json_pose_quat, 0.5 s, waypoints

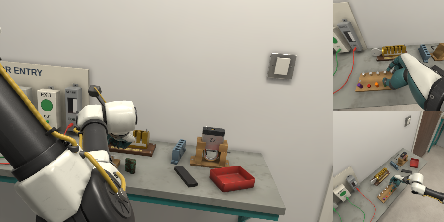R 453 -308 86, 29 56 -78, 88 -47 0, 12, tips 15 28 125, 15 65 126, 6 44 75, -10 40 67, -21 39 60. Base. Camera -321 -466 441, 96 -3 -29, -1 -100 7
{"arm": {"position": [0.453, -0.308, 0.086], "rotation": [0.173, -0.808, -0.485, -0.286], "gripper": 0.012, "thumb": [0.015, 0.028, 0.125], "index": [0.015, 0.065, 0.126], "middle": [0.006, 0.044, 0.075], "ring": [-0.010, 0.040, 0.067], "little": [-0.021, 0.039, 0.060]}, "base": [0.000, 0.000, 0.000]}

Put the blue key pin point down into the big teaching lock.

{"arm": {"position": [0.439, -0.325, 0.064], "rotation": [0.118, -0.833, -0.501, -0.200], "thumb": [0.015, 0.027, 0.125], "index": [0.015, 0.066, 0.126]}}
